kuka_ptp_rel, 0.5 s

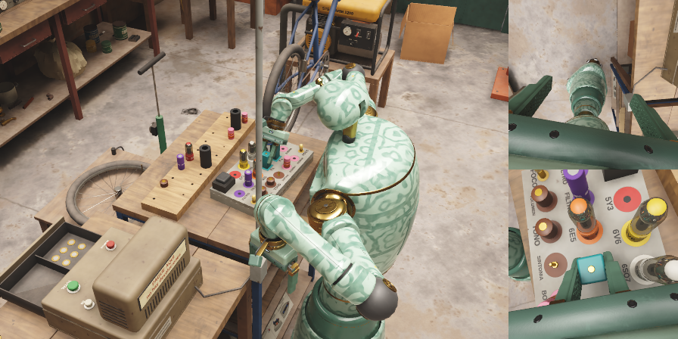R joints 100 81 -111 121 -89 57 -62, 393 -271 89, 13 54 -83, 97 -24 0, 29. L joints 84 126 -38 131 -118 153 -163, 152 452 334, 0 -1 -100, 90 -43 0, 110. Torso joints 347. Base. Camera -83 1302 1390, 24 -73 -64, -95 -31 0

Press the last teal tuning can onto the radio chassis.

R: PTP_REL {A1 0.01, A2 0.48, A3 0.28, A4 0.39, A5 -0.11, A6 -0.06, A7 0.00}
R: GRIP(39.1)
L: PTP_REL {A1 0.12, A2 0.05, A3 -0.18, A4 0.06, A5 -0.01, A6 -0.07, A7 0.00}
